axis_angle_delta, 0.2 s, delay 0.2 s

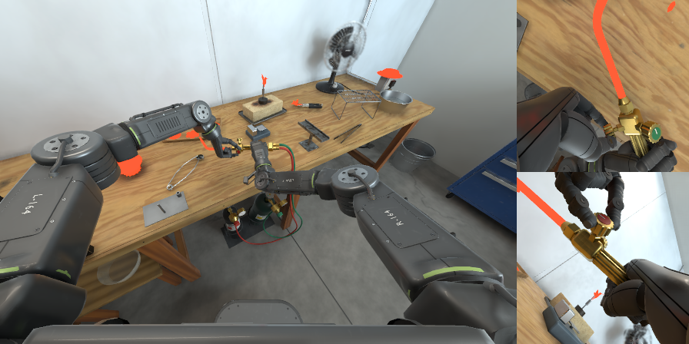R 705 16 872, 89 6 -45, 43 23 87, 0, tips 12 56 87, 18 37 56, 7 35 54, -10 30 47, -18 29 46. L 630 82 910, 21 -86 -47, 30 -40 86, 6, tips 13 -27 104, 13 -54 105, 6 -38 52, -9 -36 47, -18 -35 42. Base. Head 0 49. Camera 134 1 1356, 66 0 -75, 0 -100 0

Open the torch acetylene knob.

right position: 0.0 0.1 0.2; rotation: -0.99 0.10 0.00 0.5; thumb: 0.4 1.5 -1.4; index: -0.1 0.0 -0.4; middle: 0.1 0.0 -0.4; ring: -0.1 0.3 -0.3; little: 0.1 0.2 -0.2
left position: -0.3 0.5 -0.8; gripper: 0.0; thumb: 0.5 -3.3 -1.8; index: 0.8 3.6 -2.1; ring: 0.0 -0.1 0.0; little: 0.0 0.0 0.0
base: 0.0 0.0 0.0
